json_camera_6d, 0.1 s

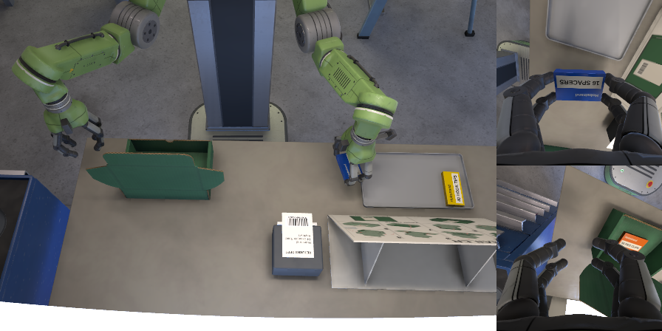R -414 -53 1057, 5 56 83, 94 -30 15, 39, tips 18 -28 147, 18 28 146, -18 28 147, -18 -28 146. L 266 -1 1107, 0 46 89, 23 87 -45, 70, tips 18 43 147, 18 -43 147, -18 -43 147, -18 43 147. Base. Camera 1898, 0 -45 -89
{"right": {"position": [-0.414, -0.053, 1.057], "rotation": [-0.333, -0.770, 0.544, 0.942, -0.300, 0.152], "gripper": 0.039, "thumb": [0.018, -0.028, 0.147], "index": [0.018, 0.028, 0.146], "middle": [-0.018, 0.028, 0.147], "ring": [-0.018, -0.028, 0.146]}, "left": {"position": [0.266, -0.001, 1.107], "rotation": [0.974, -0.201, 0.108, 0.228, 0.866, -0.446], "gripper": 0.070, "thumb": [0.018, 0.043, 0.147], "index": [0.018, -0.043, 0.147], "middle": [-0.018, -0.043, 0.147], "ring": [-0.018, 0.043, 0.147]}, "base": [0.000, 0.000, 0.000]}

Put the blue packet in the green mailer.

{"right": {"position": [-0.414, -0.053, 1.057], "rotation": [-0.333, -0.770, 0.544, 0.942, -0.300, 0.152], "gripper": 0.039, "thumb": [0.018, -0.028, 0.147], "index": [0.018, 0.028, 0.146], "middle": [-0.018, 0.028, 0.146], "ring": [-0.018, -0.028, 0.146]}, "left": {"position": [0.214, -0.009, 1.106], "rotation": [0.932, -0.316, 0.176, 0.361, 0.830, -0.425], "gripper": 0.055, "thumb": [0.018, 0.036, 0.146], "index": [0.018, -0.031, 0.146], "middle": [-0.018, -0.033, 0.146], "ring": [-0.018, 0.030, 0.146]}, "base": [0.000, 0.000, 0.000]}
